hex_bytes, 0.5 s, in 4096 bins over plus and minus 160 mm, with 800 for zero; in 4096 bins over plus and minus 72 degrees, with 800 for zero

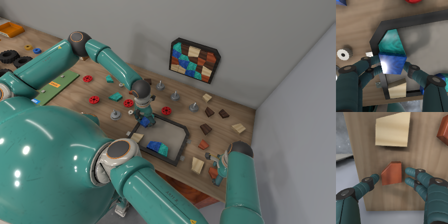R 259 697 186, 0 100 0, 37 0 93, 52, tips 0 -35 145, 12 34 146, -12 34 146. L -66 688 426, 1 100 0, 81 -1 -59, 41, tips 0 30 145, 12 -30 146, -12 -25 146. Base. Camera 1610, 6 81 58, 100 -7 0

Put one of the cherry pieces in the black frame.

7EF7FB87B7FB7FB7FFAFD8008448018007B58018007AA8018047FE84E800800800CB6800800800800800800800800800800800800
